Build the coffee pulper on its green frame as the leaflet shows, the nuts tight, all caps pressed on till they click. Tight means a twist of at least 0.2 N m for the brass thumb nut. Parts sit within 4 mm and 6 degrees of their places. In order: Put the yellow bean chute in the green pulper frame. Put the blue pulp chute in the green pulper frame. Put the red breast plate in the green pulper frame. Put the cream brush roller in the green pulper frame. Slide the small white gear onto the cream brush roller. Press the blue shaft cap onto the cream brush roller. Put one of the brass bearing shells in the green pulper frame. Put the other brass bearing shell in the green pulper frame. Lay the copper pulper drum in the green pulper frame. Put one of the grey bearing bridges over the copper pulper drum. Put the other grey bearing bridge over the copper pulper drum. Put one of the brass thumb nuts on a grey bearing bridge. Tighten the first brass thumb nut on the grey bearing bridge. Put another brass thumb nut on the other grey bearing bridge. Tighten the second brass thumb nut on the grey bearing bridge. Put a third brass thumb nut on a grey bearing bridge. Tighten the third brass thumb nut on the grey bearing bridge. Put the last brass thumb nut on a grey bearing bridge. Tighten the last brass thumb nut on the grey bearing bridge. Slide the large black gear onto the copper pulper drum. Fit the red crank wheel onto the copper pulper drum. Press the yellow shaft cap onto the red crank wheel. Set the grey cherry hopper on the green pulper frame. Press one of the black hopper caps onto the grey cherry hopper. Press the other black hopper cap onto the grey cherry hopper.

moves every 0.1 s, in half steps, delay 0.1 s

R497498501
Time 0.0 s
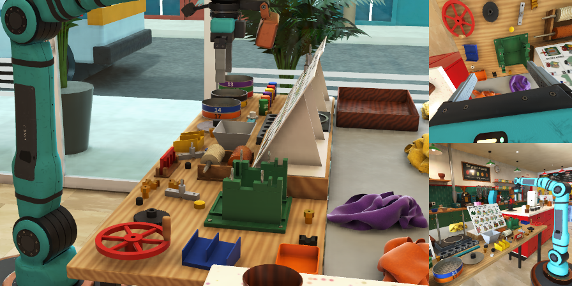C518 R505572597500600500513500599110

R496494505
R492490510
R484488522
R473494538
R457500560
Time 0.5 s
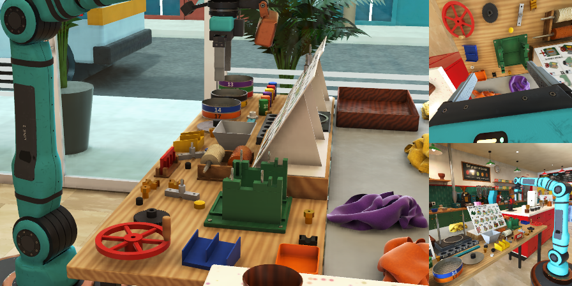C518 R504571598500600500513500599110

R444508583499502497500
R432512598499502496500
R428516605500504494500
R426516604
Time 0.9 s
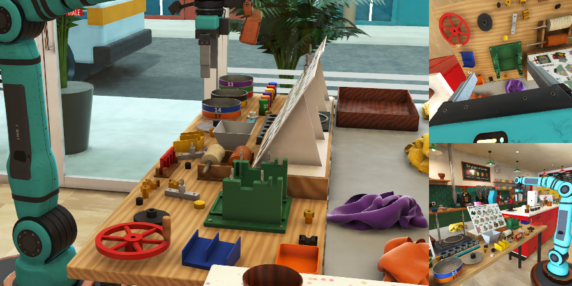C518 R495572612501600499514501599110

R428518605499504496500
R428518605499504496500
R428518605501504496500
R426518604501504496500
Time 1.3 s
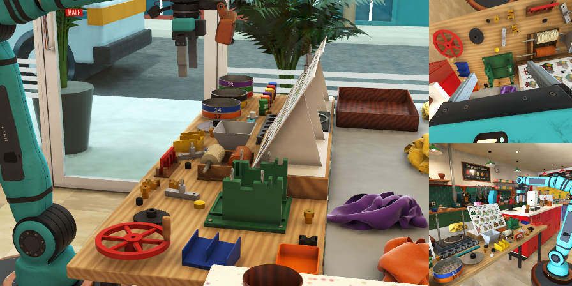C518 R482576631504600498516501599110

R429518603501504496500
R434516592
R448514576501502496500
R466508548
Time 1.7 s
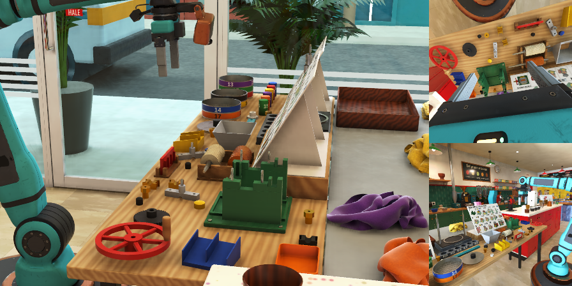C518 R469580649506600498519501598110

R484504524
hold
R499498502
hold
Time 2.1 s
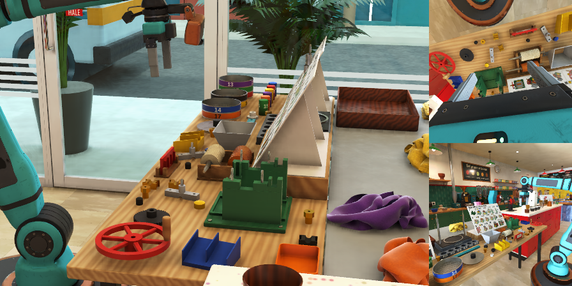C518 R465581655507600498519500598110

hold
hold
hold
R497496501
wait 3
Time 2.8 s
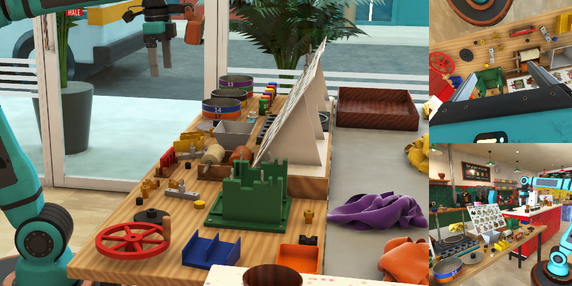C518 R465581656507600499519500598110

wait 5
R498494506
R499490515
R503490535
R507494557
R512502586
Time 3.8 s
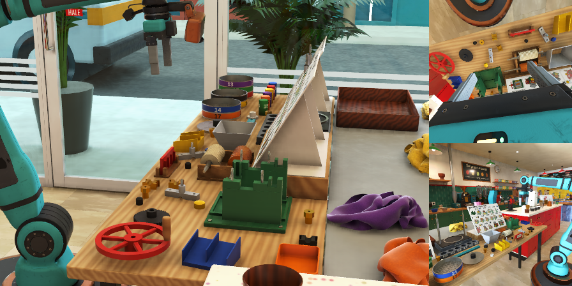C518 R466580658507600498519500598110

R513506607501500503500
R517510621
R518512626503500505500
R517512628503500505500
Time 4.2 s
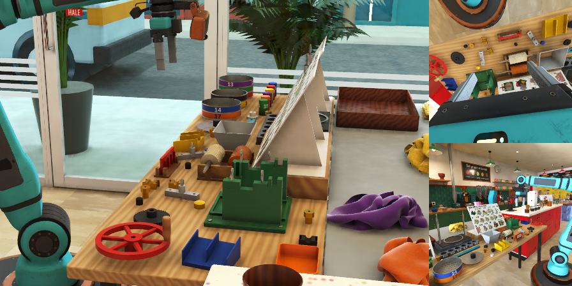C518 R468580676506600498519501598110

R517512630503500505500
R515512629503500505500
R515514629
R516514627503500503500
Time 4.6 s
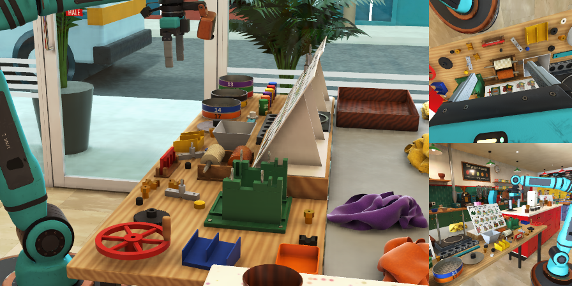C518 R472583699504600498519501598110

R516514627503500503500
R516514627503500505500
R517512623
R515512604503500503500
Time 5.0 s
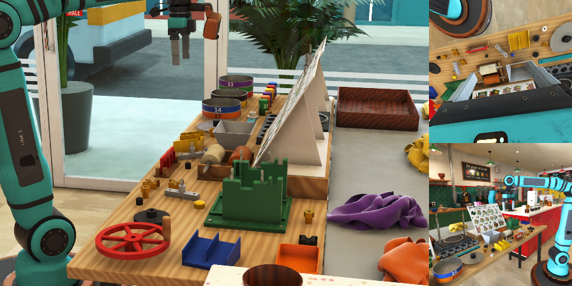C518 R475586722502600499519501598110

R510508579
R504504546
hold
R497498501502500501500
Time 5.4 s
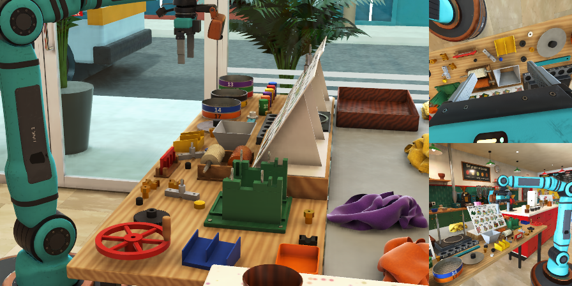C518 R477588738500600499519501598110

hold
R498498499
hold
R498498499
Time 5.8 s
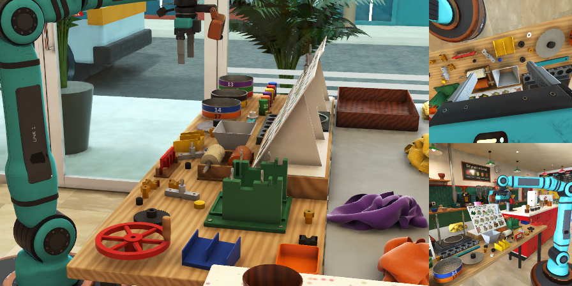C518 R477588738500600500519500598110

hold
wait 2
R498500499
R500504500
R500526500
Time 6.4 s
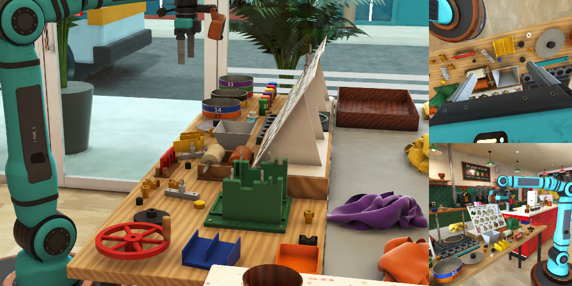C518 R477588738500600500519500598110

R501552503500500500466
R503582503
R504598506500500500460
R504608506500500500460
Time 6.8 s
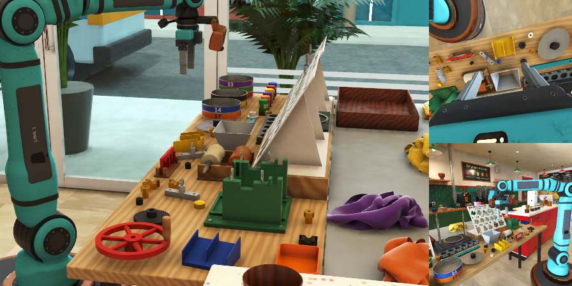C518 R478599739500600500519500598075

R504612506500500500462
R504612506
R504612506
R504610506
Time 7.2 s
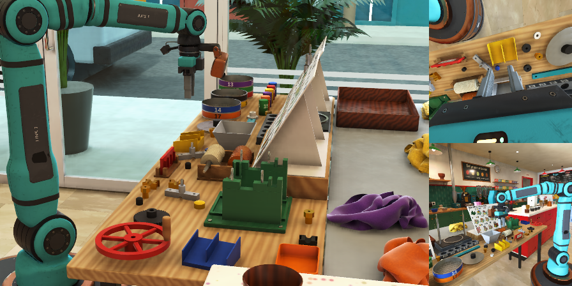C518 R480620740499600500519501598030

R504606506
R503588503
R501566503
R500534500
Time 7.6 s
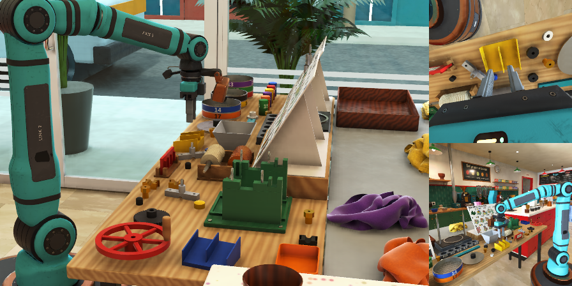C518 R481638742499600499519501598030

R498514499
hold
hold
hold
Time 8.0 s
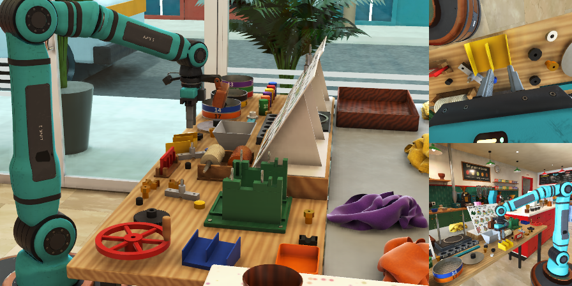C518 R481642742499600500519500598030

hold
hold
R499496497
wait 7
R497490497501500498500
R494486494
R485488487
R478496482
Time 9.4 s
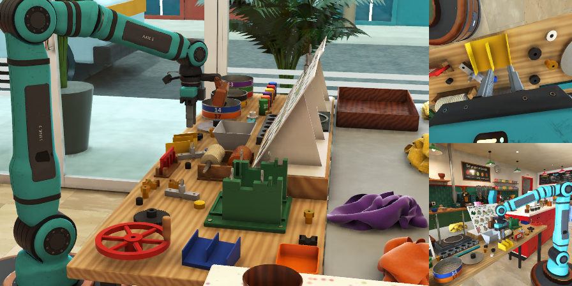C518 R481640741500600500519500598030

R472504476
R470508476501502498500
R478508482
hold
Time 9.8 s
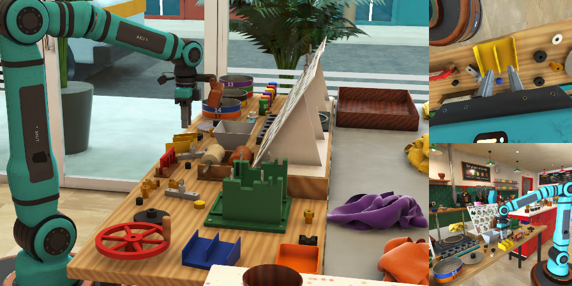C518 R476641738500600500519500598030

hold
hold
R499496497
hold
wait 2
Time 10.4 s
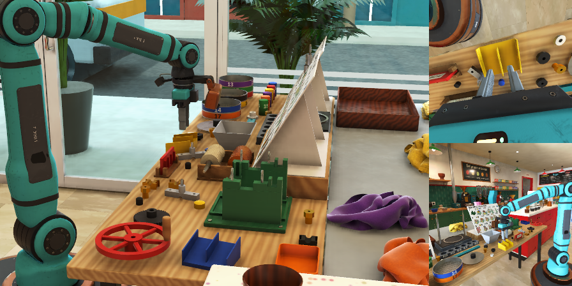C518 R475642737501600500520500598030

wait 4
R498516499499500502500
R498534499
R498548499
R499548497
R497540497
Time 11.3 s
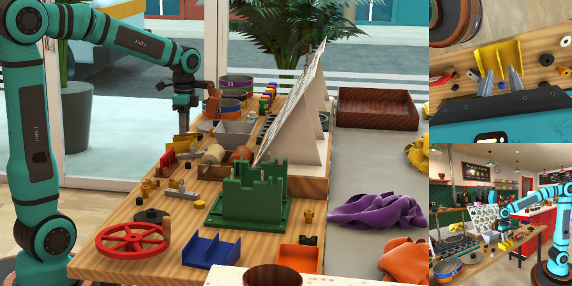C518 R475647737500600500520500598030

R499532497
R498516499
R498506499
hold
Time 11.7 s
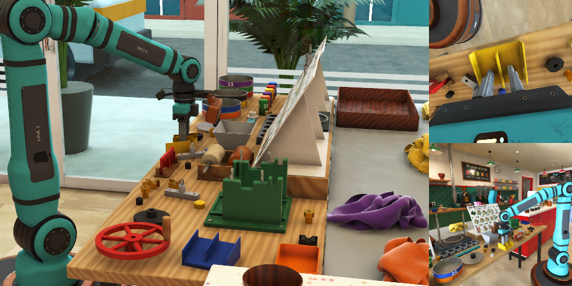C518 R475653737500600500520500598030

R496498499500500500470
hold
hold
hold
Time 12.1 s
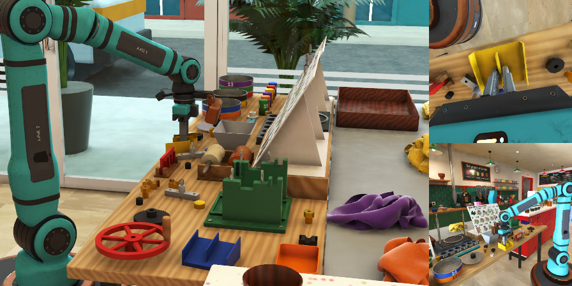C518 R475654737500600500520500598003

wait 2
R499476497
R498454499
R498434499
R497430495
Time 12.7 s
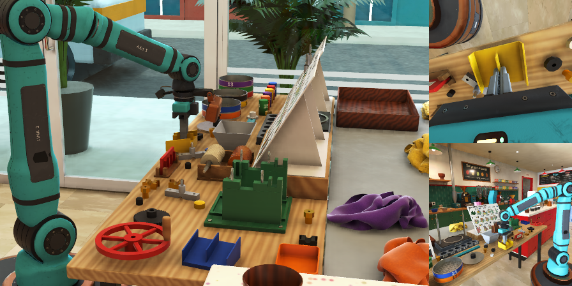C518 R475650737500600500520500598002

R502434482
R505442459
R509448427
R513452401
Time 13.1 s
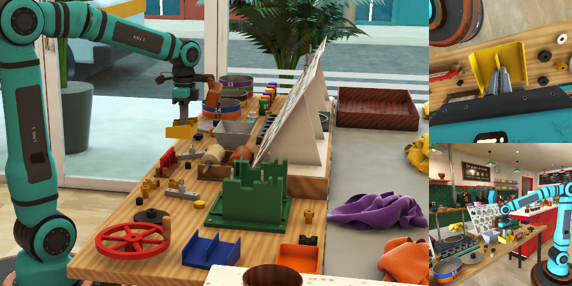C518 R476639734500600500520500598002

R515456383
R517462375
R518472373
R519478371
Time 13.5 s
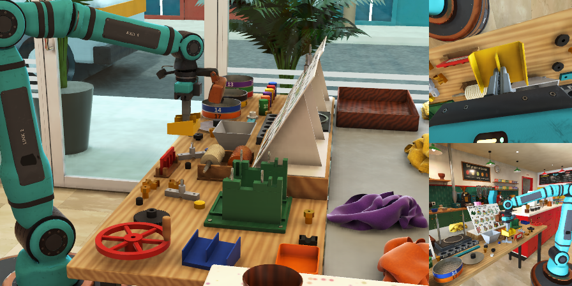C518 R479631715500600501520500598002

R519486371
R519488370498498499500
R519492370
R519496370
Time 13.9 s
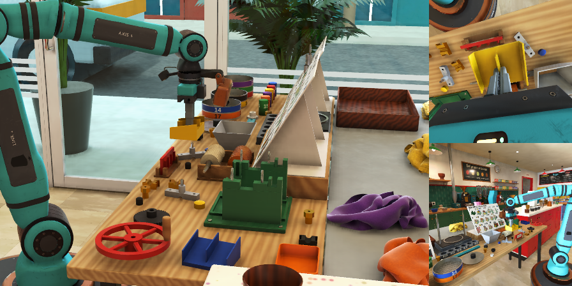C518 R482628692500600501520499598002

R517498369
R517502369
R517504369
R519508370
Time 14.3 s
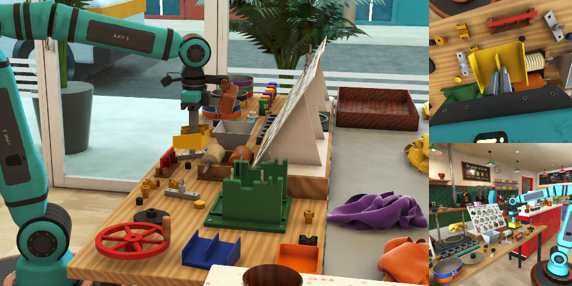C518 R486628668500600501519499598002

R519514370
R519520371
R518530373
R519536376
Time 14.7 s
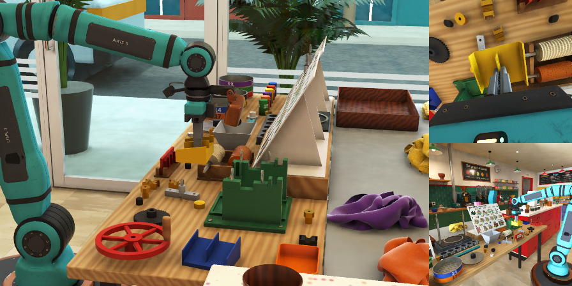C518 R489630645500600501519499598002

R520544380
R521548389
R521546414
R525540441
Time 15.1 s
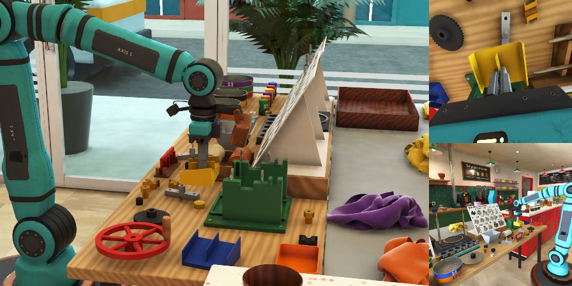C518 R493638623500600501519499598002

R536532466
R550526481
R561518488
R564512489
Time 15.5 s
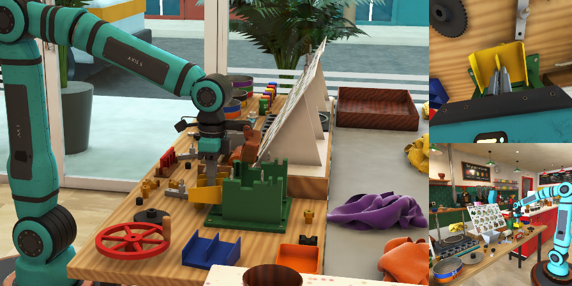C518 R500645615499600500519500598002

R561506488
R554504490
R536500493
hold
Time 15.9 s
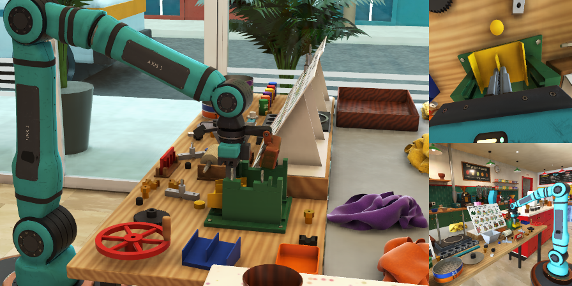C518 R511647612499600500519500598002

hold
hold
hold
hold
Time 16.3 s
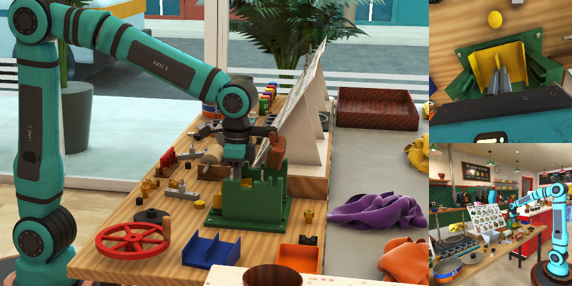C518 R513647612500600500519500598002

hold
R499498502
R499498504
hold
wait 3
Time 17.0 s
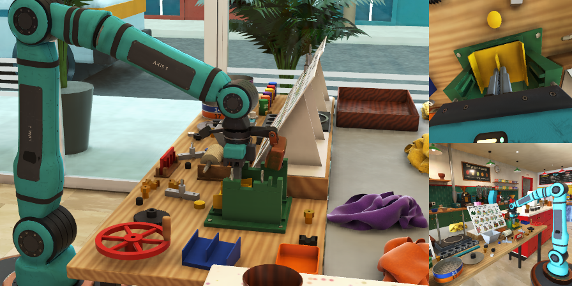C518 R513647612500600500519500598002

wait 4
R498500499
R498502499
R498508499
R497512501501498498500
R497514501
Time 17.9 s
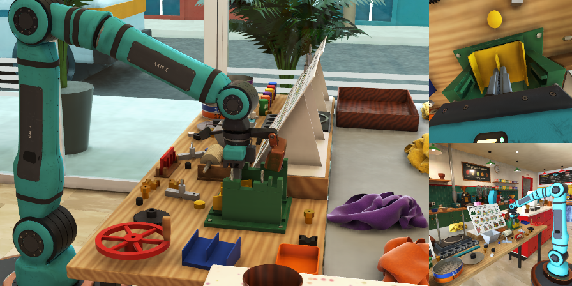C518 R513648612500600500519500598002

R497512501
R497508501
hold
R500500500
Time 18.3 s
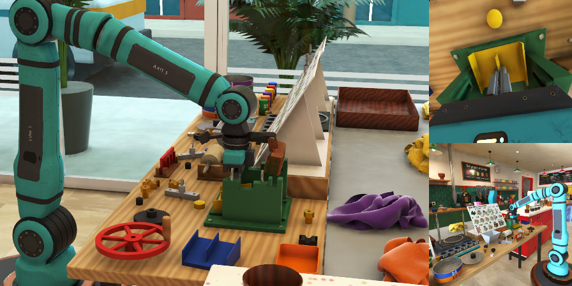C518 R513651612500600500518500598002

hold
hold
R497500501500500500522
R497498501
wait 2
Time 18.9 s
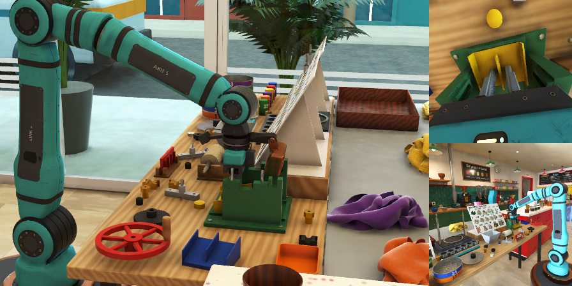C518 R513651612500600500518500598024

hold
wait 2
R497474501
R498446499500504500500
R498414499500520500500
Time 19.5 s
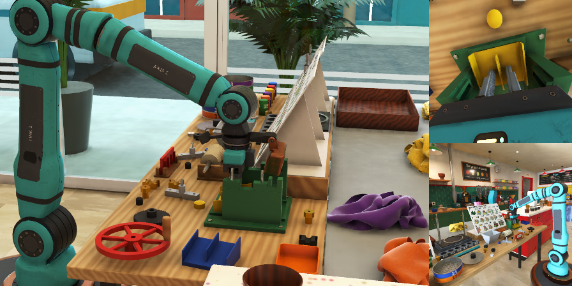C518 R513650612500600500518500598024

R498398499500538500500
R499386497500554500500
R496384492500562500500
R493400477500566500500
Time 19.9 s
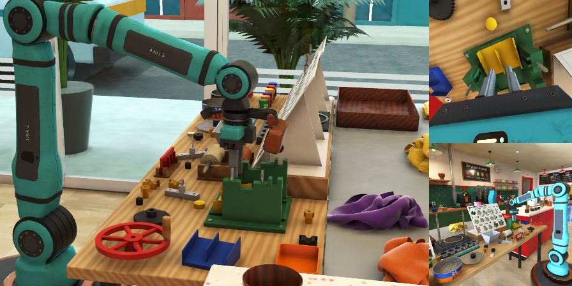C518 R513633612500600500537500593024

R489426456500566500505
R484462427500568500500
R478492405500570500500
R475518391500568500500
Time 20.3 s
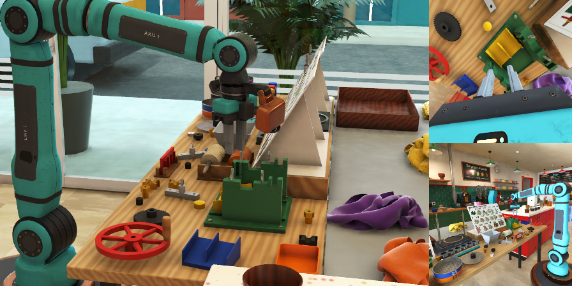C518 R512618605501600501572499569029

R473534384499564502500
R473546382499560502500
R473550382497560501500
R472554386498564499500
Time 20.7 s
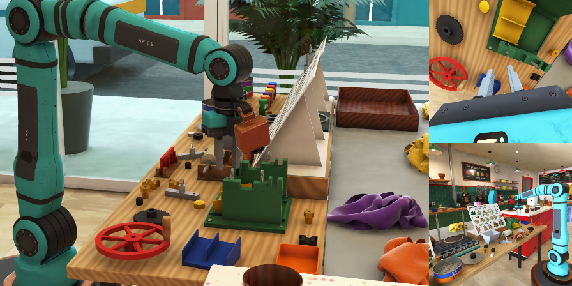C518 R507624584500600501594499534029

R471556388497568501500
R473558388497570501500
R476558391497566501500
R479550409497556501500
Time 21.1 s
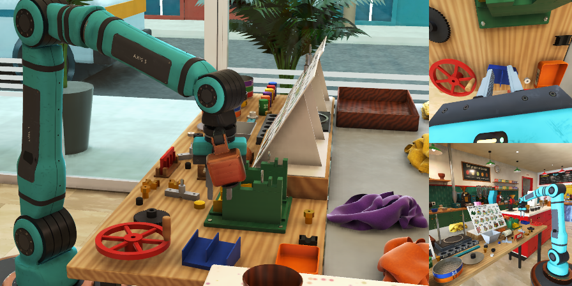C518 R502634563500600501600500492029

R482538431498542499500
R490520461498524499500
R495508484
hold
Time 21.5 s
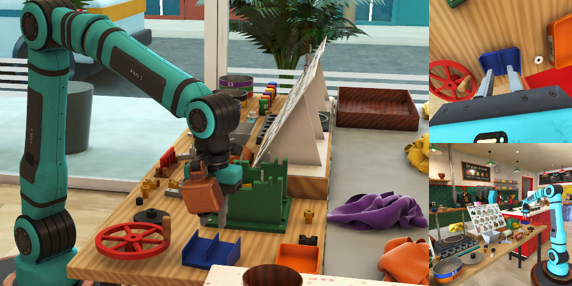C518 R499641549501600501593500464029

hold
hold
hold
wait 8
R499514504499500502500
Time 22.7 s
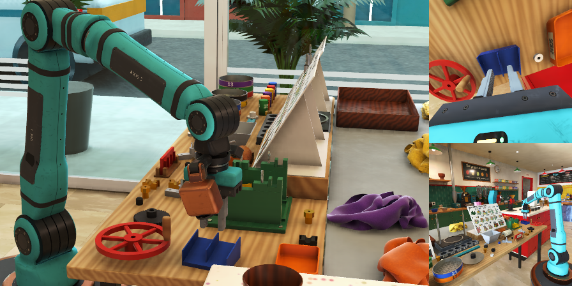C518 R500642549501600500593500463029

R501532504
R501548504
R499548502
R497540501
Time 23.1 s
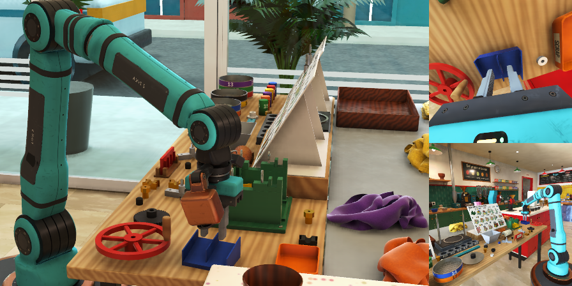C518 R500648549500600500593500463029

R497530501
R497516503
hold
R499498502
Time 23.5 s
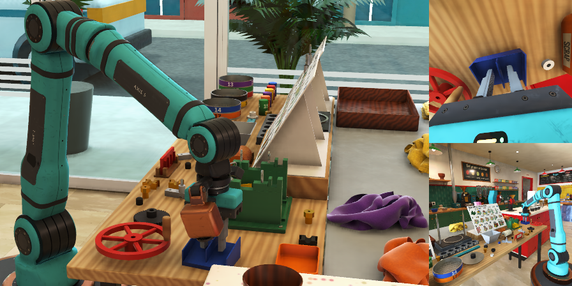C518 R500653549500600500593500463029

R499498502500500500471
hold
hold
hold
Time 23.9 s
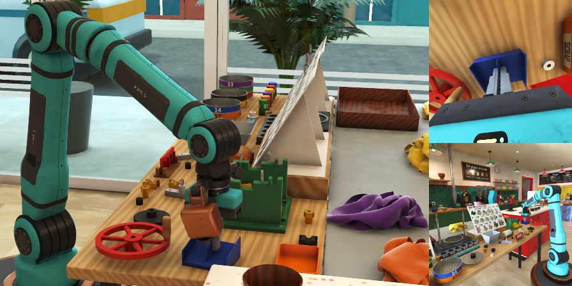C518 R500654549500600500593500463002

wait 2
R499474502
R499452502500498500500
R499424504500484500500
R499412504500468500500
